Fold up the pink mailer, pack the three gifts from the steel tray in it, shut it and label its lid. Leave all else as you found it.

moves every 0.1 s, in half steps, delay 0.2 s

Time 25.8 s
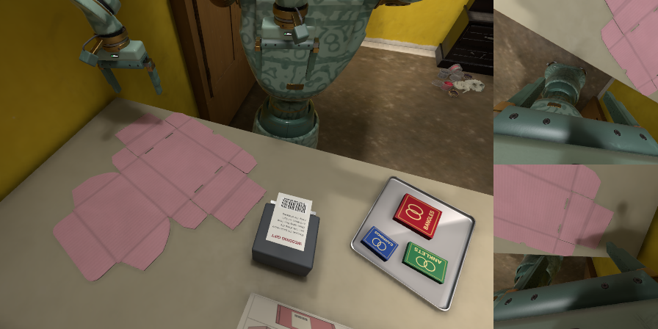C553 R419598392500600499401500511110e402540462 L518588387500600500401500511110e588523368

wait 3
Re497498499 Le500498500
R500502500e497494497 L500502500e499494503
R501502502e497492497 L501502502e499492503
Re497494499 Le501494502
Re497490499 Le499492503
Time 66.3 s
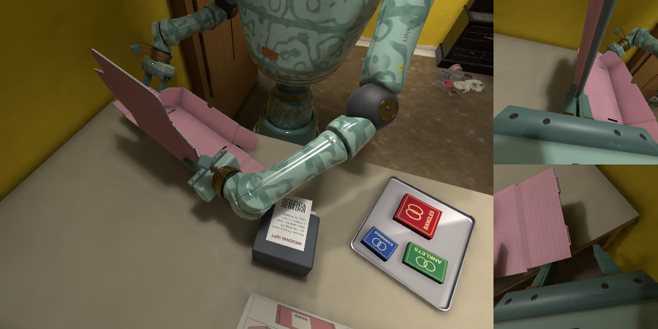C553 R407629424462577448422503562066e475589507 L456615344426527562563493577002e557578344

R531470475472500466500 L495528509489504487500
R540464469471498460500 L496526506489504487500
R541458467474496456500 L498522505491502488500
R534454465484494459500 L498516505493500492500
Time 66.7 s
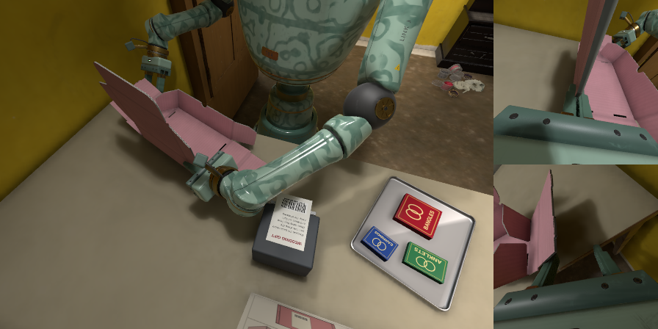C553 R413624419480573435426532559065e471587510 L455621346429536561563493577002e555577344

R523454461495490465500e438492484 L499508503494500496500
R506448444507486474500e410490456 L500504500
R488448425515486483500
R482464417514490492500
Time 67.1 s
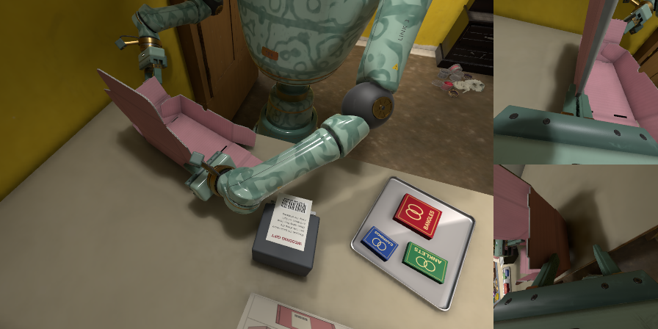C553 R418614410504572431434554552065e457585506 L454623346430539560563493578002e554577344

R490486420
R509500436501500504500
R525508456499502509500
R532518468499502509500
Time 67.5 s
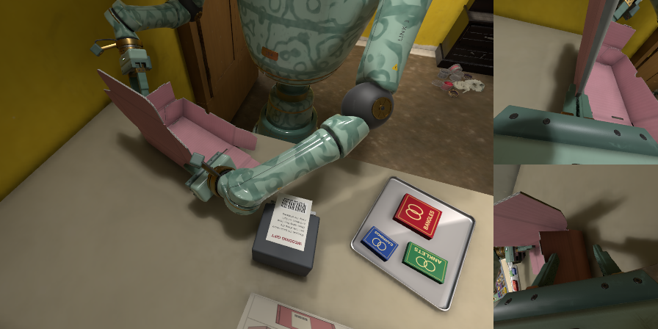C553 R416610393509577436433552553066e444584490 L454623346430539560563493578002e554577344

R535528473e534522478
R528534478
R523538482501500504484
R519538488510500513500
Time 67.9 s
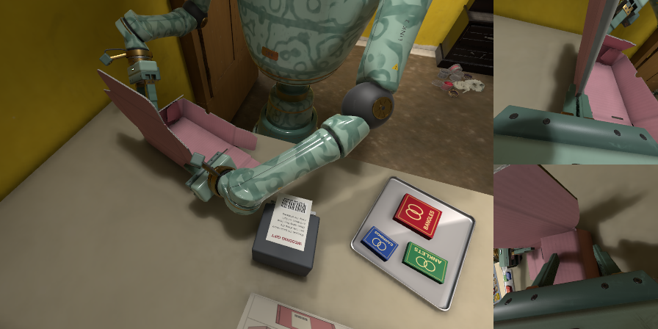C553 R423615387505577436432549554065e450588486 L455623346430539560563493578002e554577344

R512538493520500522486
R509544496529500529500 L496502501
R503556501534500536504
R497502497499500496500 L497502497500500500500
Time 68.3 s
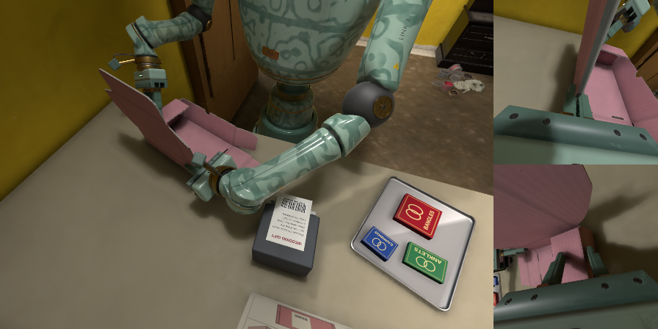C553 R425617385493581442426534558041e453590482 L455623346430539559562494578002e554577344

hold
hold
hold
R502506499503500503496
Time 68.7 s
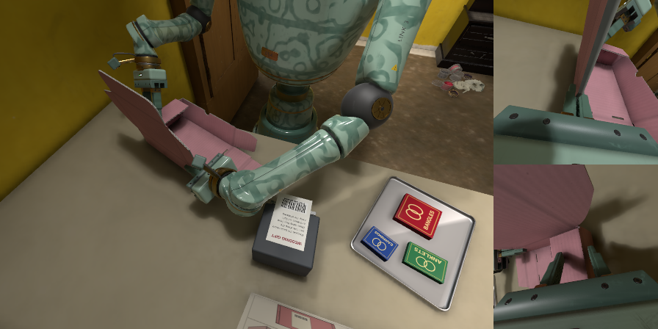C553 R424616385495581441427537557046e452590482 L455623346430538560562494578002e554578344

R500506500
hold
R498500505499498498527
R494486513496490489500
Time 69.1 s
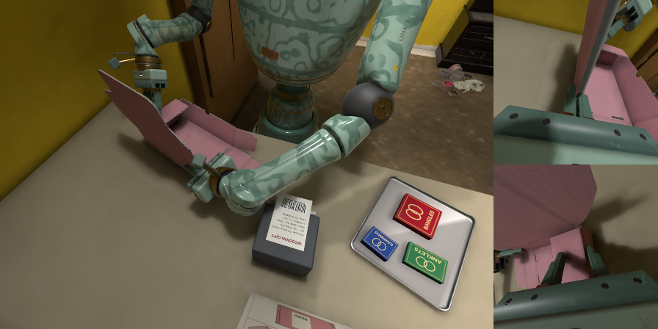C553 R424616385494581442427536558043e452590482 L455623346430539560562494578002e554577344

R492468523496478489500
R496452534506466509500
R506450536514456529500
R513460533516446535500
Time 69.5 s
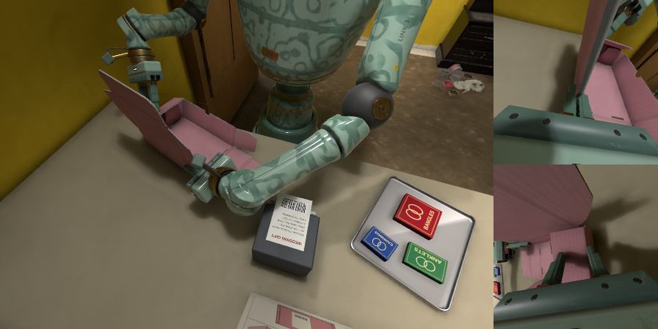C553 R423610389505581441420538546042e445586486 L455623346430538560563493578002e554577344

R516472530514438531500
R518478529514434529500e464470506
R521480531512434530500e471474503
R523480530512434530500e469472504
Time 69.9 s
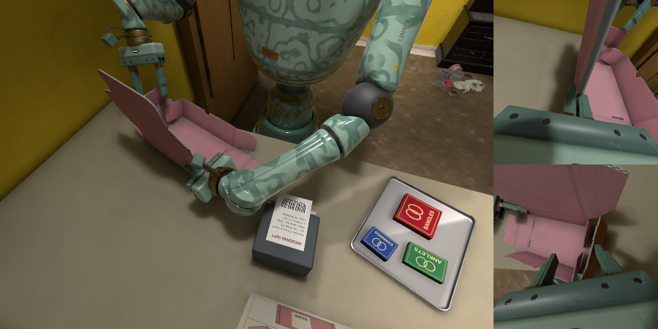C553 R427603396507588453401512508070e435578488 L455623346430538560563493578002e554577344

R521480531512436530500e470472499
R518480529514436529500e473474498
R516484524512446525500
R510490513506470515500
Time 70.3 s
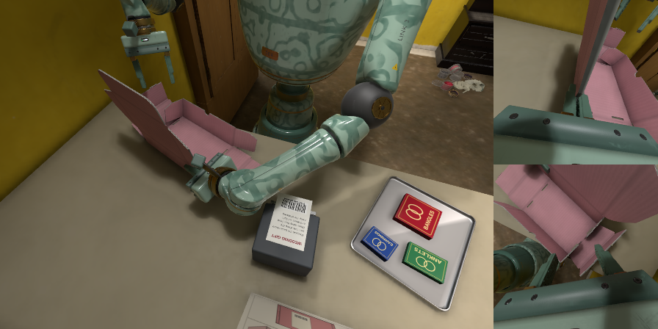C553 R432599402506594465409491460070e429573489 L455623346430538560563493578002e554577345

hold
hold
R488500513501536487494
R476500527500572474500
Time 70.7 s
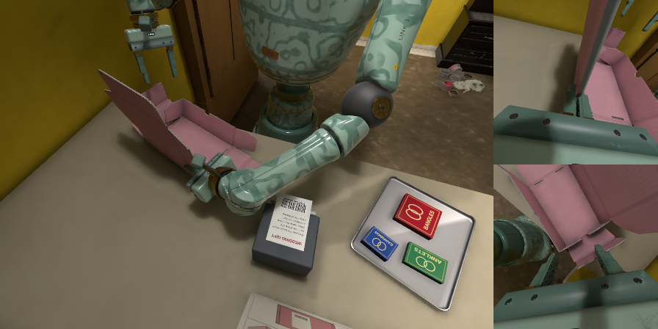C553 R433598404504595469416486448070e428571489 L455623346430538560563493578002e554577345

R471502535501584470500e503488546
R471502535501586470500e507490545
R472508533500588468500e508488546
R474514532499584466500e514490546
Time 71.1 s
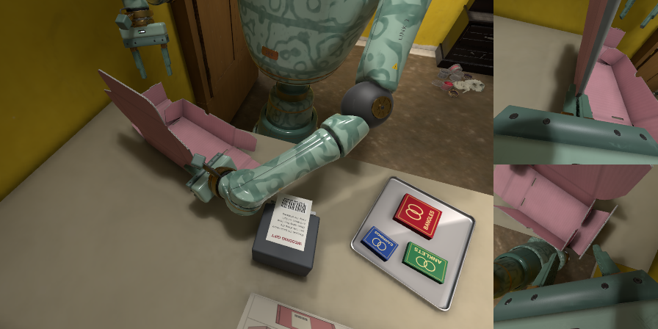C553 R427598411505594466400507505064e428568498 L455623346430538560563493578002e554577345

R479524534498582462500e524496551
R483532533495580459500e533504551
R483538533494582457500e541508548
R484538530495580459500e545512543
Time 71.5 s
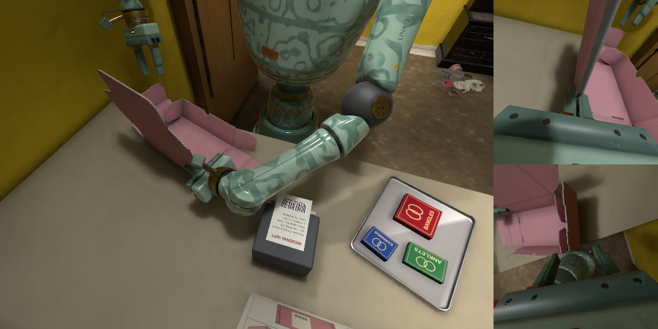C553 R422603418509591460428534561064e433567509 L455623346430538560563493578002e554577345

R490540523494576464500e550518534
R497540514495568470500e549526521
R507540502497548482500e545530506
R517536489500528494500e538532492
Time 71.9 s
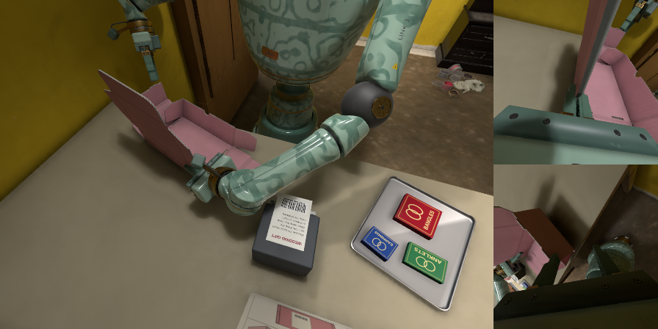C553 R419611423509586450484551585064e443571516 L455623346430538560563494578002e554577345

R533516474500512500500e523528482
R545494463e510524477
R548486459e504520473
R547490462e508520471
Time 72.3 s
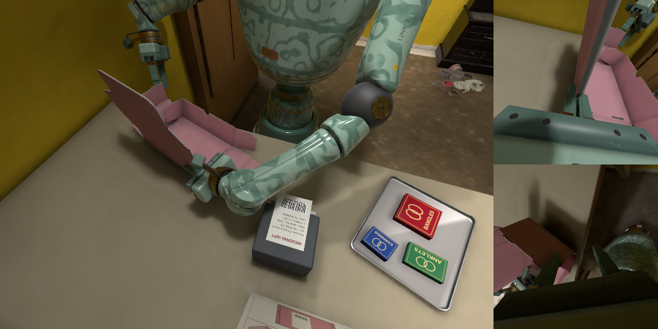C553 R426615418504586449497551586064e449577513 L455623346430538560562493578002e554577344

R550494463498500501500e514524471
R550496463496500500500e519526473
R543504468
R534510476
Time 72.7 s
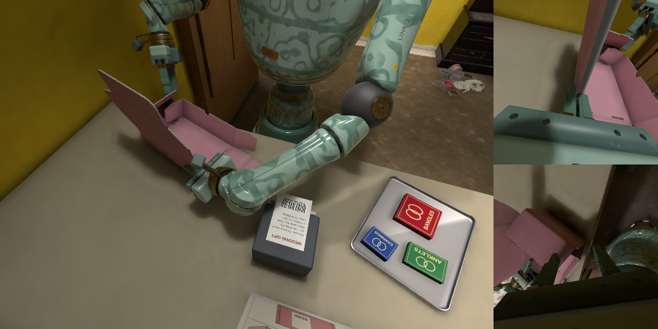C553 R436614409504585448497553585064e451582507 L455623346430538560563493578002e554577344

R524514484
R513514489
R499510486
R487504479
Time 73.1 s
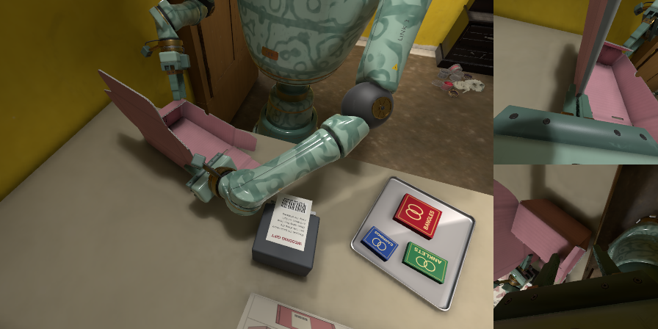C553 R441617405504585447497553585064e455585503 L455623346430538560563493578002e554577344

R484500476
R486500480
R491500488 L501500502
hold
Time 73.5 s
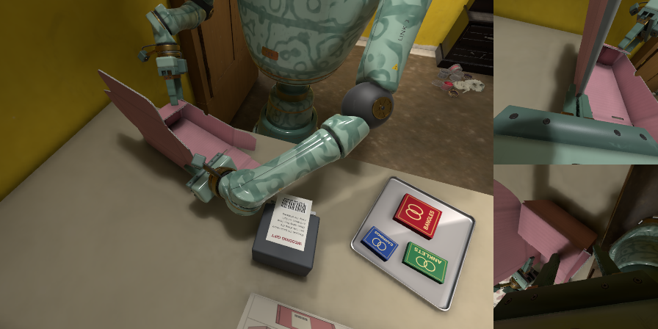C553 R438617401505585447497553585064e453586498 L455623346429538560562494578002e554577344

hold
hold
R499502496512498502497
R498502494523494504503
R499506487527492504503
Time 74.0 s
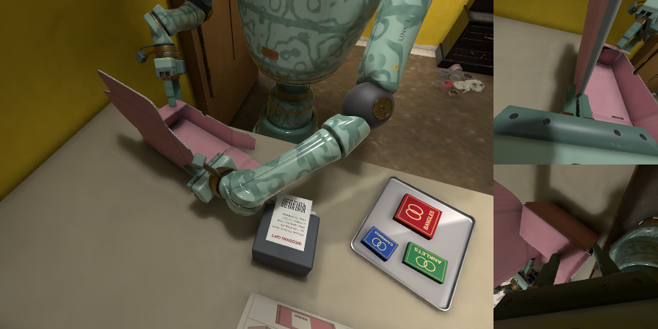C553 R438618401505586449497552586064e451586496 L455623346429538559562494578002e555577344

R502512482527494504506
R501512487526494505500
R500512496525496503496
R502512499522496502500
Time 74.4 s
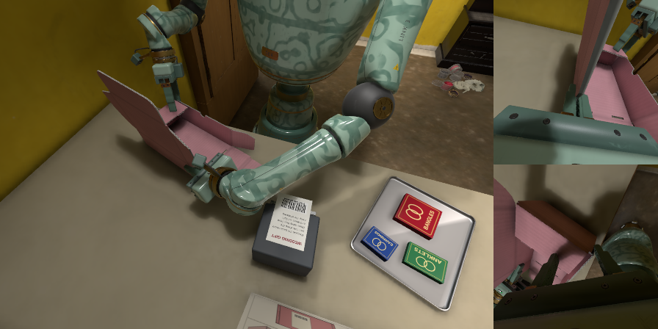C553 R438619398504594467491533594074e445586484 L455623345429538559562494578002e555577345

R503512501520496503494
R503514501519498503500
R503516501518498502493
R502516506518498502500
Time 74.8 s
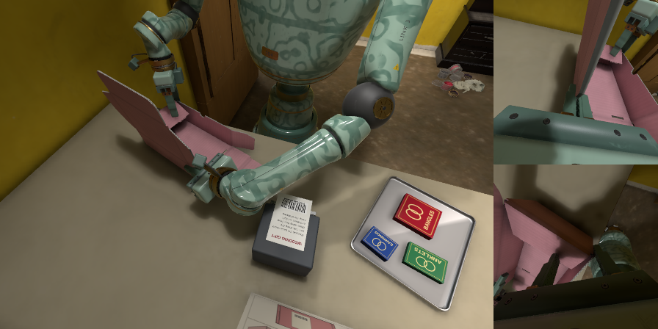C553 R438622399502599485488515598065e442584476 L455623345429538559562494579002e555577345

R502518506515500500492
R501516508511500500500
R502516506509500501491
R501514508
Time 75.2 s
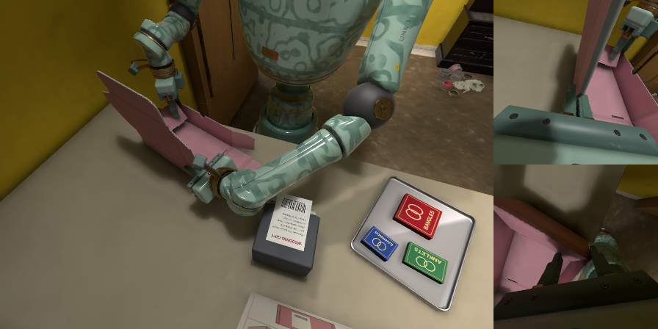C553 R438625400500600498487502599051e441584471 L455623345429539559562494579002e555577344

R500516506498494501494
R493514505489464511500
R490514497480432521492
R484510487475418534500
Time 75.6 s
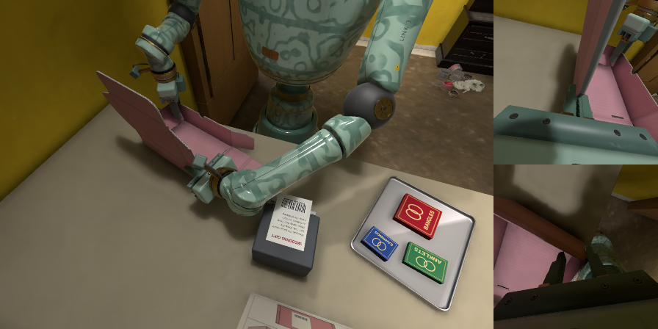C553 R437627402498600500482500598038e441584473 L455623345428538558561494579002e555577345

R477508470471420541490
R468498452472436543492
R462492437469456540500
R457500429469476531500
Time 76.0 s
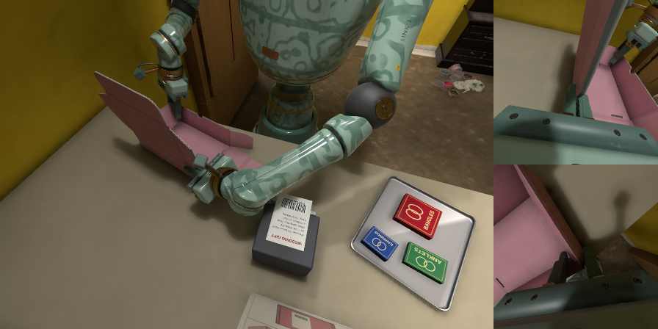C553 R433628399478595478432501573027e439582483 L455623344427538557560495580003e556578344

R462512431472490522490
R476514451480498514490
R494514474488500507490
R499514481493502503490
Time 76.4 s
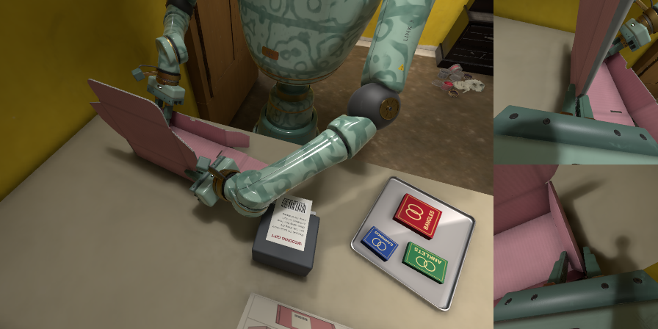C553 R423628389464583457421498562024e437581484 L456623341425539554557496582004e557578344

R500512483494502502490
R500512483496504501490
R500514483499506503490
R500514483499506503490
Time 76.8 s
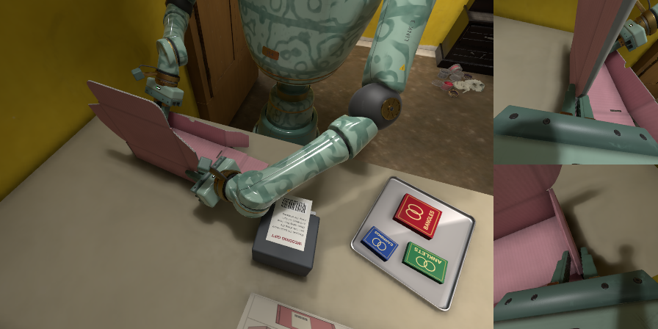C553 R423627388464581453420499560020e437580486 L456623341425539554557496582004e557578344

hold
R502514482499508503491
R502514482499510503491
R502512482499510503492
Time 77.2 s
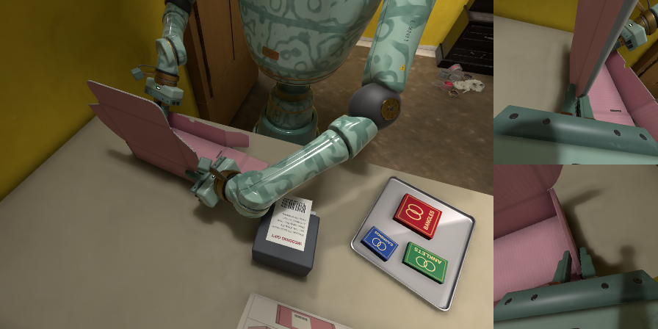C553 R422627388465581453419499559017e436580486 L456623341425539554557496582004e557578344

hold
hold
hold
hold
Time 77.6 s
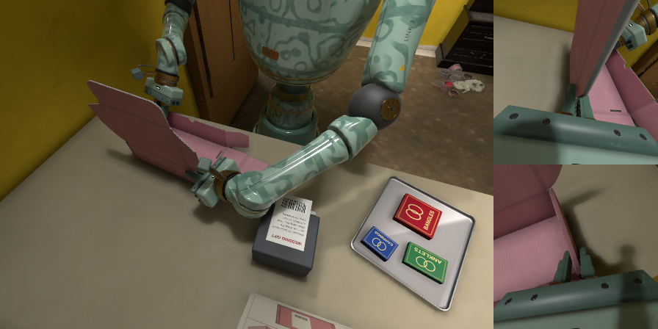C553 R422627389465581453419499559016e436580486 L456623341425539554557496582004e557578344

hold
hold
hold
hold
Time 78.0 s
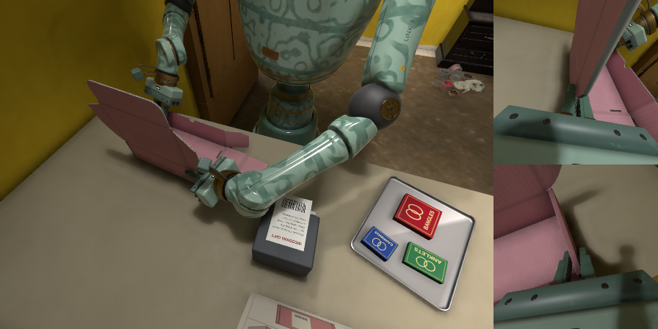C553 R422627389464581453420499559016e437580486 L456623341425539554557496582004e557578344

hold
hold
hold
hold
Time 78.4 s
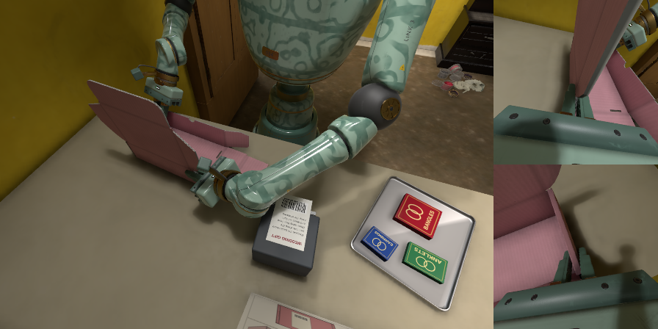C553 R422627389464581454420499560015e437580486 L456623341425539554557496582005e557578344

hold
hold
R516512496
R529512514
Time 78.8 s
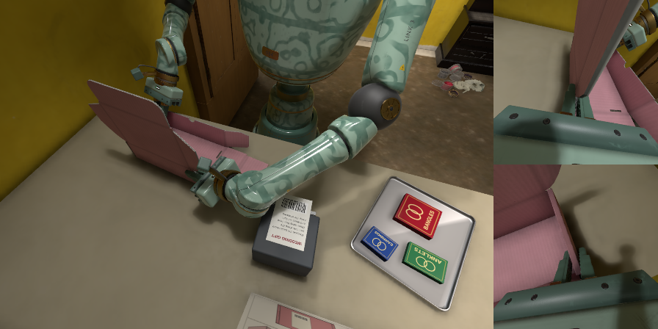C553 R422627389464581454420499560015e437580485 L456623341425539554557496582005e557578344

R539512528
R538512532499506503493
R534512532499504503494
R529512529500504500495
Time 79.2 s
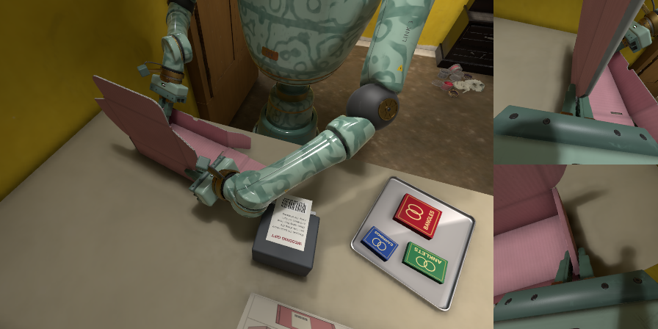C553 R427627394463580453420499560012e440581492 L455623343427539556560497580003e556578344

R516512519
hold
hold
hold
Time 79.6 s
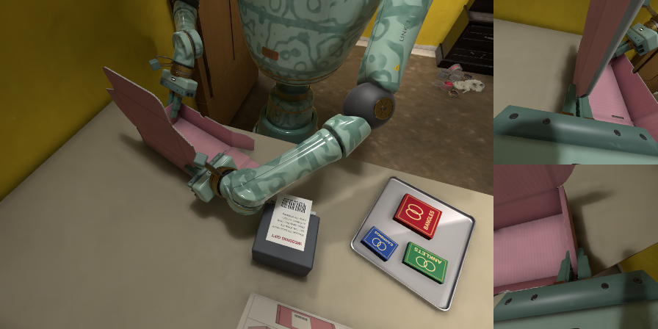C553 R432627399463580453422500562008e442581495 L455623346429538559562497578003e555578345

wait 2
R503510503
R503508501 L501500502504502494540
L503498501504502494540
L507498495500500494540
L523500489481492486521
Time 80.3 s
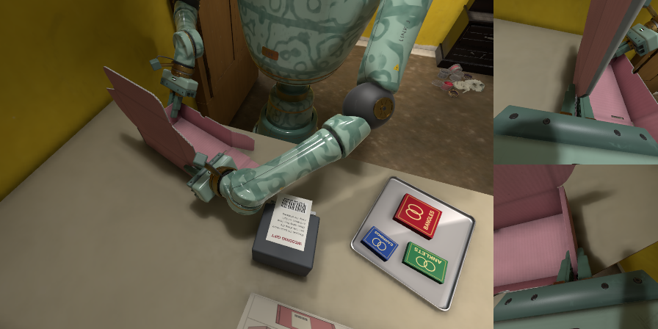C553 R432627399462580453422500562008e442581495 L455623346429539559563495578036e555577344

L539500485463486476522
L547506484451484470500
L545516482448484467500
L539524485451486468500
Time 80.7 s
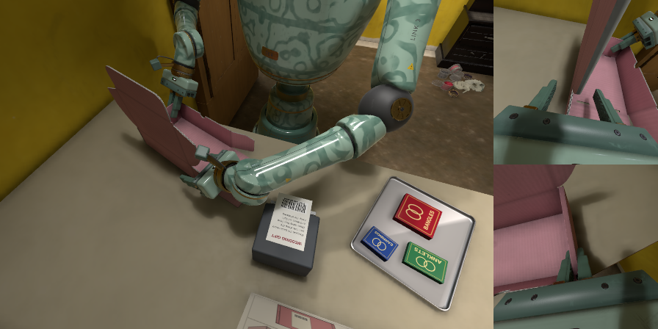C553 R432627398462580453422499562008e442581495 L461623343432557545557503582070e568574338

L533526487458486469500
L519516488473490481500
L506504493
hold
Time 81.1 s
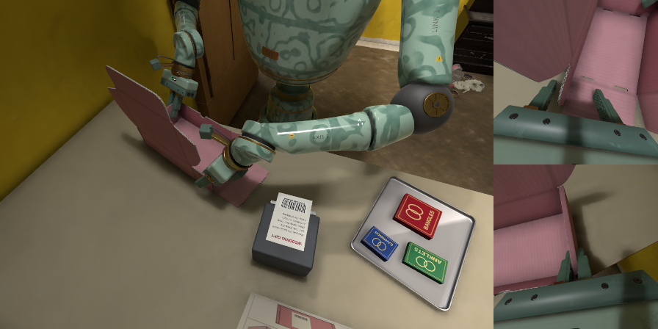C553 R432627398462580453422500562008e442581495 L469628341444582515550519584070e571570334

hold
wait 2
L500502500
hold
hold
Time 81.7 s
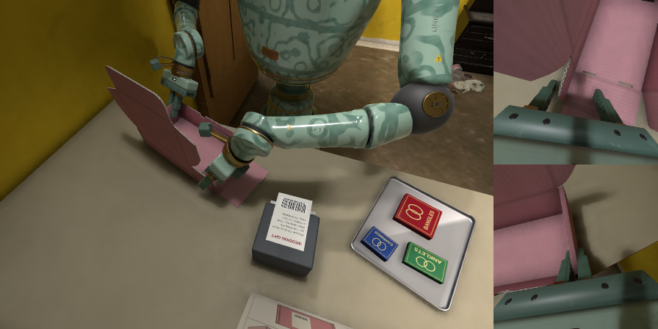C553 R432627398462580453422500562008e442581495 L469628340445583513550520584070e571570334

hold
L517500526
L532498550500500500496
L528500554497500497500
L509500550495500493496
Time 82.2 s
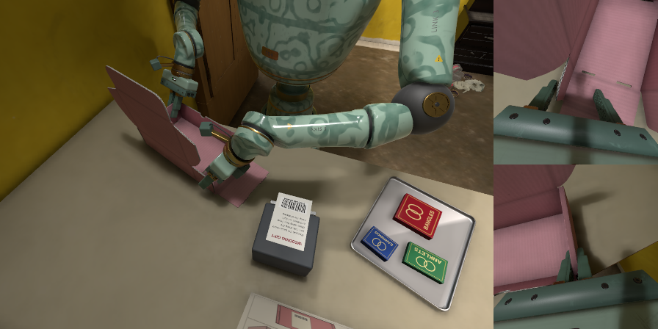C553 R432627398462580453422500562008e442581495 L472628344445582513550520584070e575571335

L494502550490500487500e471520520
L482502548482500481500
L473504541477498479500
L466504533472498479500
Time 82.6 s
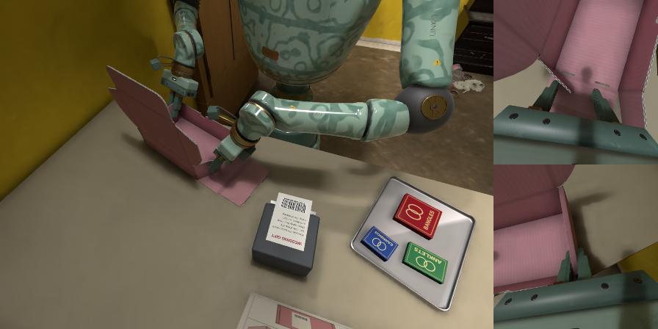C553 R432627398463580453421500562008e442581495 L473628355451587507551522583062e570575339

L456504524470498478500
L449502512471498481500
L445500498476498488500
R501506502 L450500488482498492500
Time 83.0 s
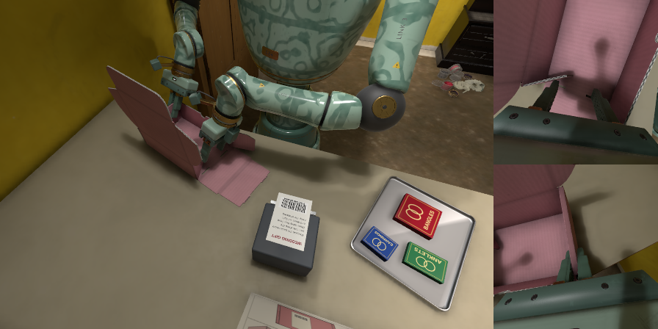C553 R432627398462580453422500562008e442581495 L465629361465593487553531579062e551577346

L460500481
L474500482
L485500484498500501500
hold
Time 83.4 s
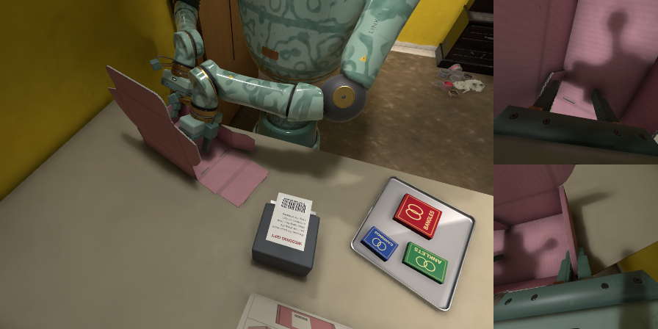C553 R432627398462580454422499563008e442582495 L455629359470593477554536576061e541575349

L499500492
hold
hold
L502496493500500500479
L514476497504500500500
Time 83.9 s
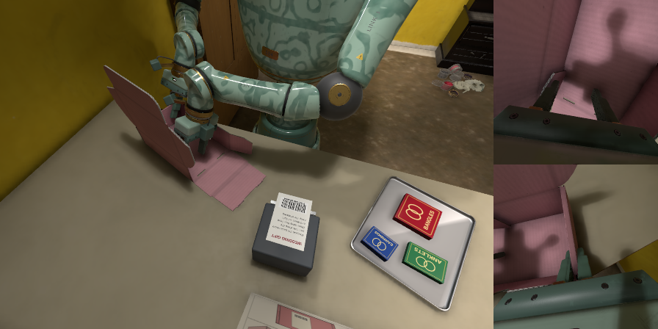C553 R431627398461580455423499564009e443582494 L454629358470592477555537575061e540575349

L530452505510500503460
L553440524516500502472
L575440537522502502500
L593458551528504500500
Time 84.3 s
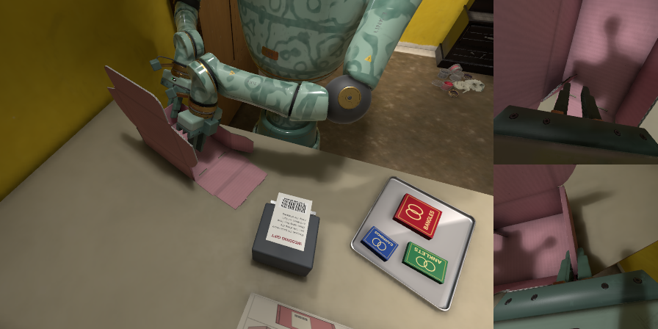C553 R432627398462580454422499563008e442581495 L460620360468593484555532577012e546575345

L606480561529506497500
L611490568529506497500
L606498566527506498500
L584536549521506498500
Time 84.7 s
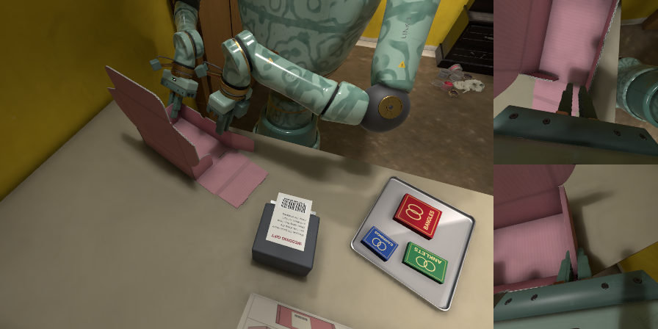C553 R432627398462580453422500563008e442581495 L482614372468595504557516580012e564576341

L554574528514504499500
L528582511508502499500
L509570494
L495540465
